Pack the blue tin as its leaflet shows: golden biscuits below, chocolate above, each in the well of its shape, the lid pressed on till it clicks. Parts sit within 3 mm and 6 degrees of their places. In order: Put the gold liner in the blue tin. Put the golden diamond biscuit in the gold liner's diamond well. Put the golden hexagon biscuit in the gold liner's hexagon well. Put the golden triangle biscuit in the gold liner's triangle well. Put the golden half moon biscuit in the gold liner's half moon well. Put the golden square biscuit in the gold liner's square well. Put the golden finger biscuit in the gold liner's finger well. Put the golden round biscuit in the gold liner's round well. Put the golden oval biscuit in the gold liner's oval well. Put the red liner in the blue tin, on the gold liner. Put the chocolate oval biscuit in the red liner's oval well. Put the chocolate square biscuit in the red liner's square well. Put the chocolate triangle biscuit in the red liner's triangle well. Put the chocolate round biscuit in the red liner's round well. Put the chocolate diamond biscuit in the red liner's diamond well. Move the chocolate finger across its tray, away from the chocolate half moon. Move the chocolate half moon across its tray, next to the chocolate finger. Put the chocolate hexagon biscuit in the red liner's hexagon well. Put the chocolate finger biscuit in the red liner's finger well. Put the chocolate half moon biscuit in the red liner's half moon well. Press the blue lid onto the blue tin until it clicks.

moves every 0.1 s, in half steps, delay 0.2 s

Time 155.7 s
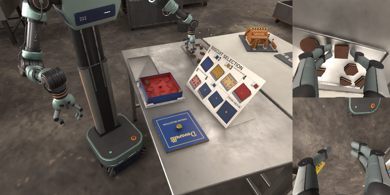C541 R407671406500600500579500561050t500466645i512533646m488533646e352633460 L582705627500600500462500593045t500531645i512470646m488470646e520599611

Lt500496500i500504500m500504500
Lt500493501i500507501m500507501
Lt500497500i500502500m500502500
Lt500495499i500504499m500504499
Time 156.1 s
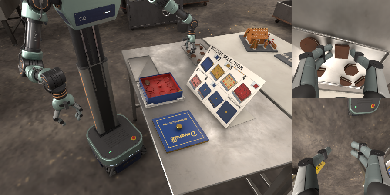C541 R406672406500600500579500561050t500466645i512533646m488533646e352633460 L582705627500600500462500593041t500529645i512471646m488471646e520599610

Lt500495499i500505499m500505499
Lt500495499
hold
hold
L496498502t500496499i500504499
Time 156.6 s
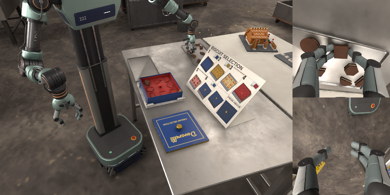C541 R406671406500600500579500561050t500466645i512533646m488533646e352633460 L582705627500600500462500593033t500525645i512475646m488475646e520599610

L496494502
L498486501
L503464497
L507448486499498498500
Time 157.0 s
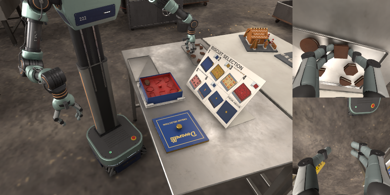C541 R407671406500600500579500561050t500466645i512533646m488533646e352633460 L582704627500600500462500592033t500525645i512475646m488475646e520599611

L517452458500492500500
L525464429500486500500
L532476409500482500500
L528486400498478501500
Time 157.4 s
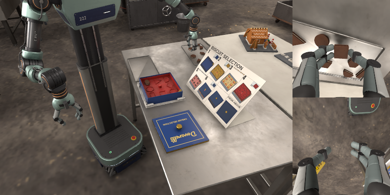C541 R406671406500600500579500561050t500466645i512533646m488533646e352633460 L585696621500600500458500591033t500525645i512475646m488475646e523588615

L520494397498476501500
L510496392500476500500
L496498396500474500500
L484498394499472498500
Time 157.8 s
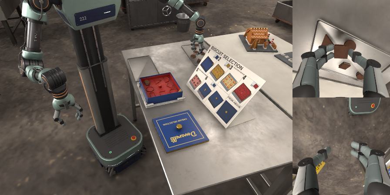C541 R407671406500600500579500561050t500466645i512533646m488533646e352633460 L590694599499600500444500583033t500525645i512475646m488475646e525590611

L472496395499472498500
L461494401500472500500
L449492404498470501500
L442486412498470501500
